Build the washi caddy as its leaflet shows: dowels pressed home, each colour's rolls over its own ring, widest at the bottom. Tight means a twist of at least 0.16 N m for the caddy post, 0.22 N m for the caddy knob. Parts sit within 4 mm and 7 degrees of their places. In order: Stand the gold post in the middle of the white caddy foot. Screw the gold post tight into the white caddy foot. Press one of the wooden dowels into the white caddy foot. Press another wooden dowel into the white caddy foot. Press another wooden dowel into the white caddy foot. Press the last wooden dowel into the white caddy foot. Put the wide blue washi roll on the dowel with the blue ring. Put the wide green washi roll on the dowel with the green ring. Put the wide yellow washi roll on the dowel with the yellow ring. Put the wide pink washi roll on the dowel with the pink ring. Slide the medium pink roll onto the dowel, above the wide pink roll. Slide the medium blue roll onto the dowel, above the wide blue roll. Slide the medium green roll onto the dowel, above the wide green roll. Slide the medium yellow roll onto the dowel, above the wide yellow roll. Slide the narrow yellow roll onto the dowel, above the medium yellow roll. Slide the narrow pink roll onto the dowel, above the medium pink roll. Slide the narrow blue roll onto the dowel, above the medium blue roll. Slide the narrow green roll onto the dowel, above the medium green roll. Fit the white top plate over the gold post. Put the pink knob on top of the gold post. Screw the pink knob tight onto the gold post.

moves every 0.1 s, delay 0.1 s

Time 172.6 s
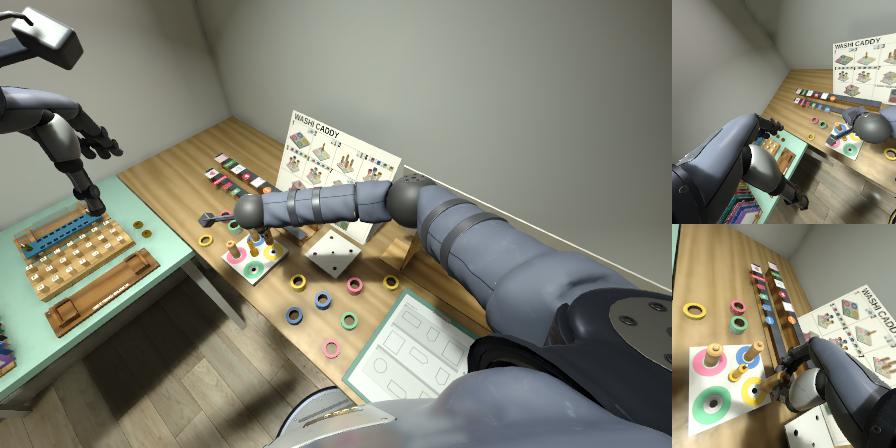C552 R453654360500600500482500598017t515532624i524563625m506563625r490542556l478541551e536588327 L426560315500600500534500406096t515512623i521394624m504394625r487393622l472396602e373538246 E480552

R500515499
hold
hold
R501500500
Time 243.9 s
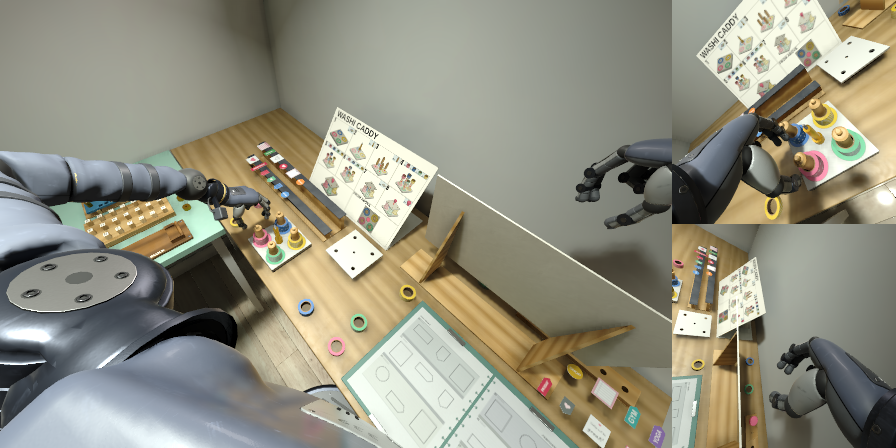C552 R600573313500600500491500600035t515522624i524572625m507571625r490540566l478539560e636547220 L442653374500600500424500435054t515488624i524419625m506419625r490460566l479461560e388556309 E530552

L490503541499475500500
L490506545500472500500
L489507545501472500500
L489508545500472500500
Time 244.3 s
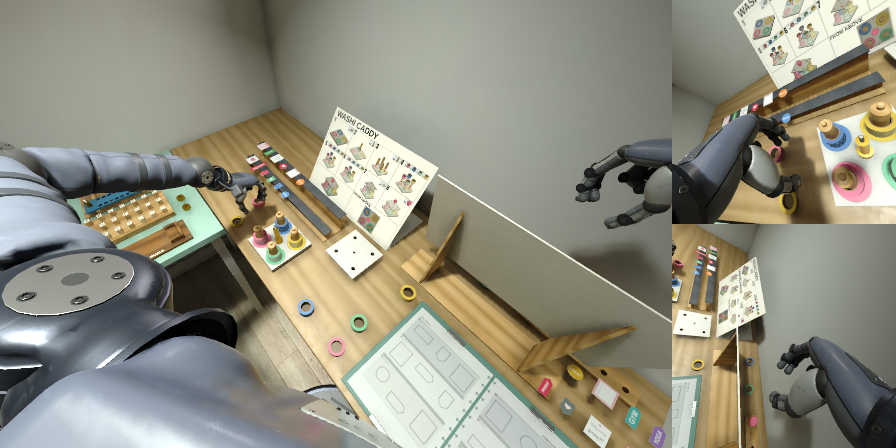C552 R600573313501600500491500600035t515522624i524572625m507571625r490540566l478539560e636547219 L438654391501600500452500413054t515488624i524419625m506419625r490460566l479461560e392559313 E530552

L488509548500469501500
L488509549501469501500e530517526
L490507540501475501500
L494504528501483501500
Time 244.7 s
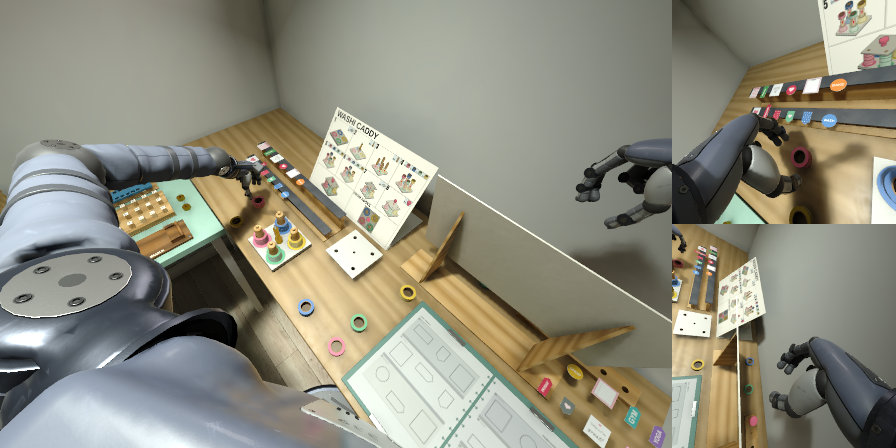C552 R600573313501600500491500600035t515522624i524572625m507571625r490540566l478539560e636547219 L432658411501600500493500400054t515488624i524419625m506419625r490460566l479461560e402566323 E530552

L497502513501491500500
hold
hold
hold
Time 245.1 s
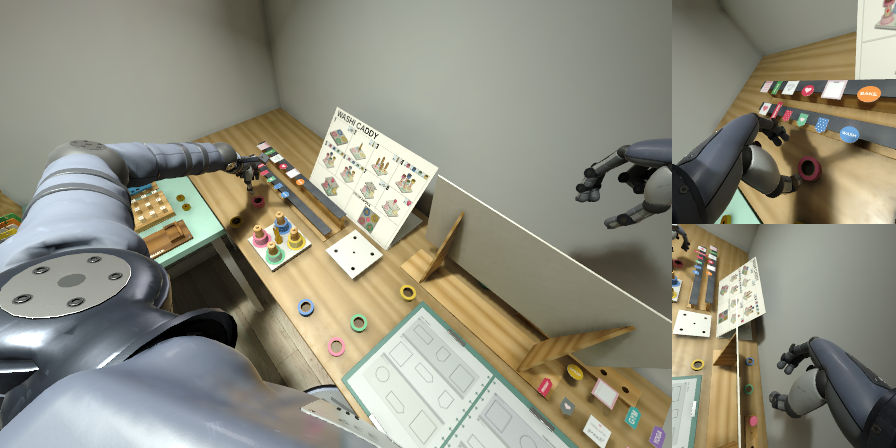C552 R600573313501600500491500600035t515522624i524572625m507571625r490540566l478539560e636547220 L431659417501600500505500400054t515488624i524419625m506419625r490460566l479461560e408569327 E530552

L500511497500500501500
L500522494
L500531495
L500535499t500497500i500502500m500502500
